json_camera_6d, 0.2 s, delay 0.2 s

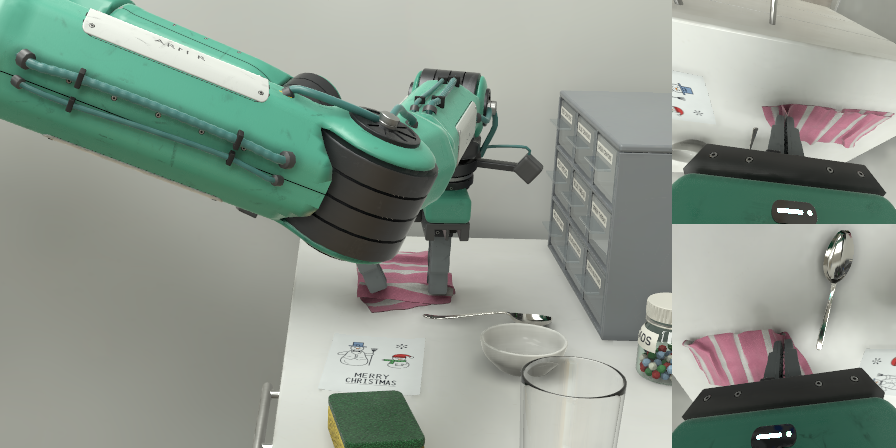R 115 64 1270, -2 92 39, 3 39 -92, 4. L 44 61 1261, 39 85 35, 0 -38 92, 2. Camera 440, 2 -96 -28
{"right": {"position": [0.115, 0.064, 1.270], "rotation": [0.999, 0.012, 0.035, 0.028, 0.389, -0.921], "gripper": 0.004}, "left": {"position": [0.044, 0.061, 1.261], "rotation": [-0.920, 0.363, 0.145, -0.004, -0.380, 0.925], "gripper": 0.002}}

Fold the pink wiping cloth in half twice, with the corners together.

{"right": {"position": [0.115, 0.060, 1.271], "rotation": [0.999, 0.012, 0.034, 0.027, 0.388, -0.921], "gripper": 0.047}, "left": {"position": [0.044, 0.057, 1.262], "rotation": [-0.920, 0.363, 0.145, -0.004, -0.380, 0.925], "gripper": 0.047}}
